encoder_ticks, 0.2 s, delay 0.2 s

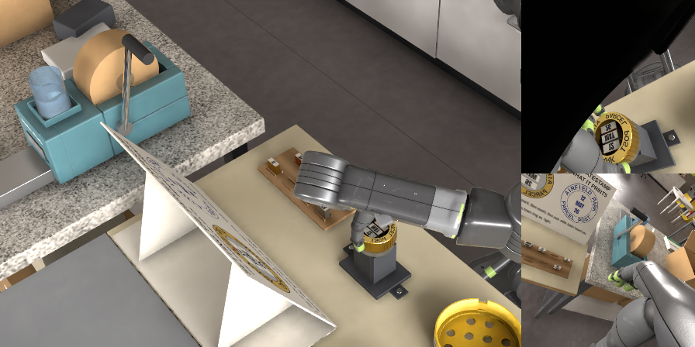R joints 10 117 45 121 -66 86 -133, 329 -289 334, 0 0 -100, 100 0 0, 96, tips 15 -12 123, 21 106 124, 4 106 125, -13 107 122, -28 104 102. L joints 97 16 -80 53 121 -114 -108, 508 99 108, 0 0 -100, 91 42 0, 43, tips 16 -7 124, 15 -85 125, 7 -45 63, -10 -42 56, -22 -42 51. Torso joints 231. Base. Camera 931 939 1207, -19 -68 -71, -93 36 -9
2165,3375,2555,3419,1294,3030,532,96,15,-12,123,21,106,124,4,106,125,-13,107,122,-28,104,102,3152,2230,1138,2656,3419,749,823,43,16,-7,124,15,-85,125,7,-45,63,-10,-42,56,-22,-42,51,231,0,0,2048

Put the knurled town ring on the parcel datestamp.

2165,3376,2555,3419,1295,3030,532,96,15,-12,123,21,106,124,4,106,125,-13,107,122,-28,104,102,3162,2237,1113,2663,3441,769,833,45,16,-6,124,15,-87,125,7,-45,63,-11,-43,56,-21,-42,51,230,0,0,2048
